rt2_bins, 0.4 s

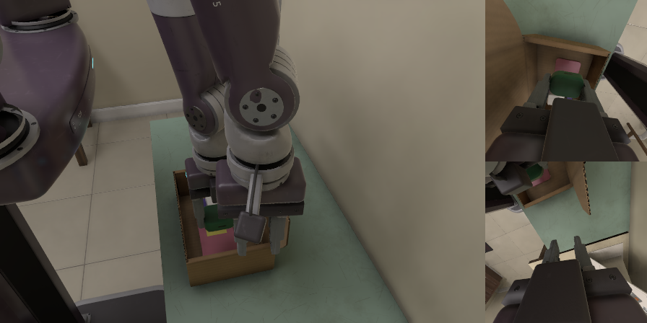R 357 -272 211, 0 0 -100, 99 -17 0, 32. L 327 -121 104, 0 0 -100, -100 -1 0, 59. Base. Camera 275 -558 596, 16 75 -64, 98 -22 -1

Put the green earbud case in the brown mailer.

0 128 128 128 128 128 128 169 127 128 107 128 128 128 122 128 128 128
